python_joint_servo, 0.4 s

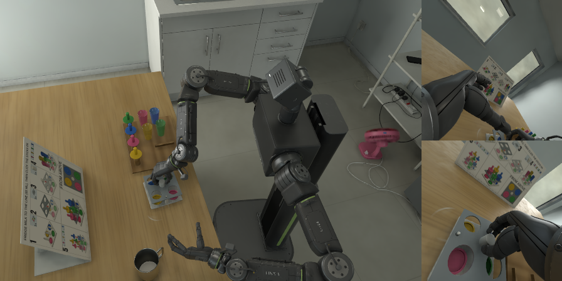R joints 107 7 -119 100 63 -67 108, 516 45 76, -1 1 -100, 100 -7 -1, 23, tips 13 21 104, 20 58 105, 5 57 105, -8 34 48, -19 34 43. L joints -65 72 53 120 10 20 156, 450 335 230, 35 -94 0, -94 -35 0, 81, tips 13 10 103, 18 -89 104, 3 -90 105, -11 -90 102, -24 -88 86. Torso joints 713. Base. Camera 504 797 1260, -14 -62 -77, -99 13 8
right.servo_j([1.868, 0.116, -2.077, 1.744, 1.107, -1.163, 1.883])
right.gripper.move(0.023)
right.move_thumb(0.013, 0.021, 0.104)
right.move_index(0.020, 0.058, 0.105)
right.move_middle(0.005, 0.057, 0.105)
right.move_ring(-0.008, 0.034, 0.048)
right.move_little(-0.019, 0.034, 0.043)
left.servo_j([-1.140, 1.254, 0.928, 2.087, 0.171, 0.341, 2.719])
left.gripper.move(0.081)
left.move_thumb(0.013, 0.010, 0.103)
left.move_index(0.018, -0.089, 0.104)
left.move_middle(0.003, -0.090, 0.105)
left.move_ring(-0.011, -0.090, 0.102)
left.move_little(-0.024, -0.088, 0.086)
torso.move(0.713)
base.move(0.000, 0.000, 0.000)

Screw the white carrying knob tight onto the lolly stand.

right.servo_j([1.859, 0.316, -2.112, 1.750, 1.243, -0.568, 0.880])
right.gripper.move(0.030)
right.move_thumb(0.013, 0.018, 0.104)
right.move_index(0.020, 0.060, 0.105)
right.move_middle(0.005, 0.061, 0.105)
right.move_ring(-0.008, 0.034, 0.051)
right.move_little(-0.018, 0.033, 0.046)
left.servo_j([-1.140, 1.252, 0.926, 2.084, 0.172, 0.346, 2.718])
